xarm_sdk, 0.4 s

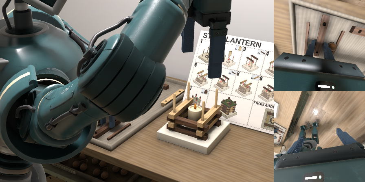R 312 -279 507, 0 0 -100, 0 -100 0, 110. L 267 355 34, -1 1 -100, -63 78 1, 29. Base. Camera 17 -953 799, 23 87 -44, 96 -26 -1
right.set_servo_cartesian([312.2, -278.6, 506.6, 180.0, 0.0, 0.0])
right.set_gripper_position(850)
left.set_servo_cartesian([267.5, 355.0, 34.1, 179.5, 0.0, -141.0])
left.set_gripper_position(222)
base.move(0.0, 0.0, 0.0)

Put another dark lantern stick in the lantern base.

right.set_servo_cartesian([312.2, -278.6, 506.3, 180.0, 0.0, 0.0])
left.set_servo_cartesian([267.4, 355.0, 24.1, 179.5, 0.0, -141.0])
base.move(-0.2, -0.1, 0.0)
